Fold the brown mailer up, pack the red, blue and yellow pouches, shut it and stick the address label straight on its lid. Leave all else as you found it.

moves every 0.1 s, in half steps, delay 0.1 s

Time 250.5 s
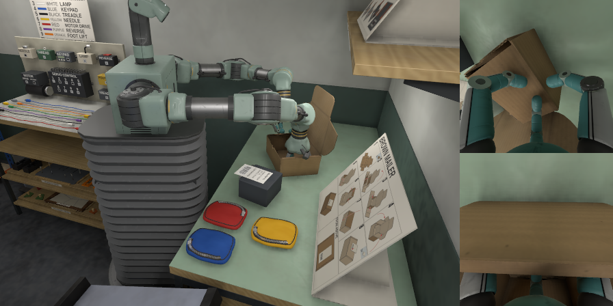C529 R566658508502600509407499537020t500482633i516509632m485509633e523574452 L559637543506593463487538592035t500526633i522488632m478488632e506587614

Li502496502m498497502
L500504494t500504500i506494502m494494502
L500506492504500501500i507493502m493494502
L499508490i507494502m492494502
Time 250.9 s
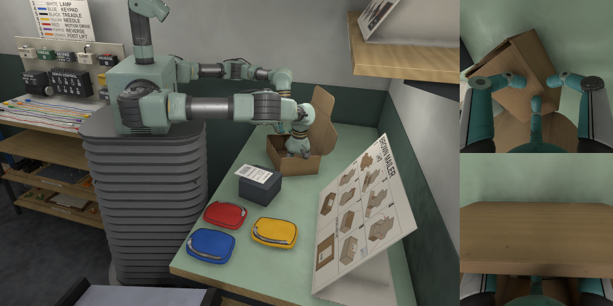C529 R566658508502600509407499537020t500482633i516509633m485509633e523574452 L559637543506593463487538592036t500527633i522487632m478487632e506587614

L499508490507500501500i507495502m493496502
L500510489507500501500i506496503m494497502
L500512489510500501500
L500518489513500501500i504499502
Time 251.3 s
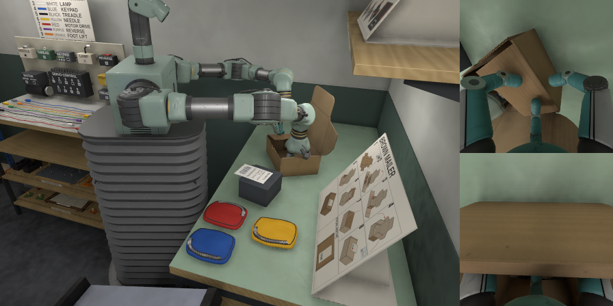C529 R566658508502600509407499537020t500482633i515509633m485509633e523574452 L559638541505594466487534593048t500530633i528482632m472483633e508586611

L500526486520500503500i503499502
L500534486523500503500i502500502m499500501
L500536489524500504500i501501502m500501501
L500538494523500503500i500502501m501502500
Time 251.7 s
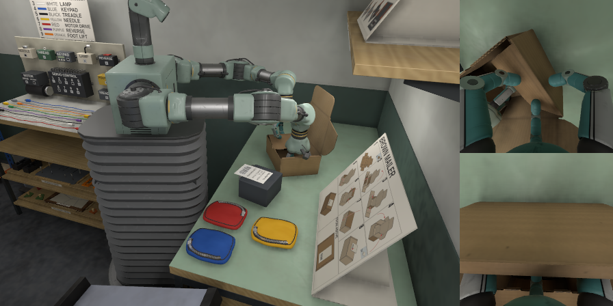C529 R566658508502600509407499537020t500482633i515509633m485509633e523574452 L560642540504597474487526596051t500530633i529482633m470482633e510585607

Ri513507509 L500540497523500503500m502503500
L500540500523500503500i499503500m502503500
L497538500520500503500i499503500m502503500
L499538501517500503500i498503500m502503500
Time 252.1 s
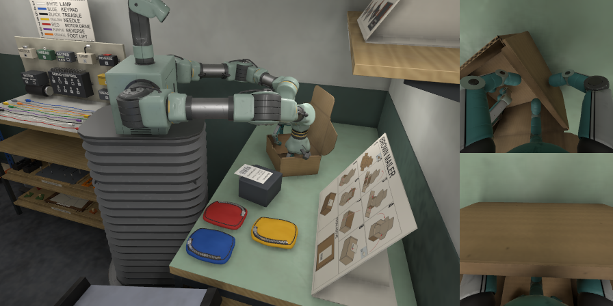C529 R566658508502600509407499537020t500482633i515509632m485509633e523574452 L560649539502599489487511598048t500530633i529483634m472483633e514585599

L499536501513500501500i498503500
L500528500510500501500i498503499m501502499
L497516500m501502499
L497506500
